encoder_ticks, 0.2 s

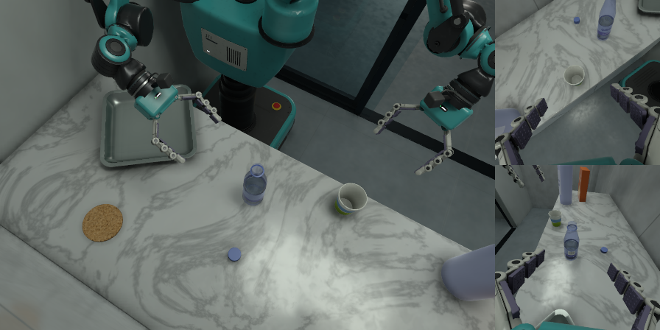R joints -19 39 148 57 72 108, 514 201 190, 4 85 -53, 99 -10 -10, 116. L joints 73 28 135 33 94 83, 307 598 196, 50 -23 -83, -42 -91 0, 116. Torso joints 101. Camera 810 458 821, -42 -19 -89, -50 86 5
1834,2495,3727,2691,2867,3278,116,2877,2366,3579,2428,3118,2994,116,101

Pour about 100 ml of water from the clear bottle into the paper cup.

1767,2556,3745,2655,2836,3260,116,2870,2378,3576,2409,3106,3010,116,101
